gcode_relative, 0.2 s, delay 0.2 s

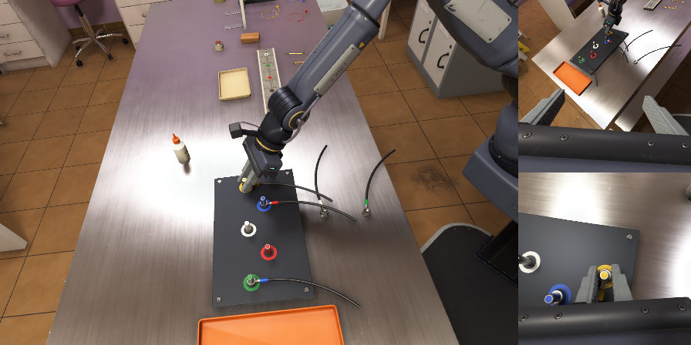R 542 -549 28, 52 -19 -84, -35 -94 0, 18. L 404 6 308, 28 -75 -60, -93 -6 -36, 110. Camera 764 -116 654, -33 -54 -78, -77 63 -11

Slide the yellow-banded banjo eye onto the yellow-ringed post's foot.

T1 G91 G1 X-0.7 Y0.5 Z-2.9 A-0.1 B0.7 C0.0 S0.0
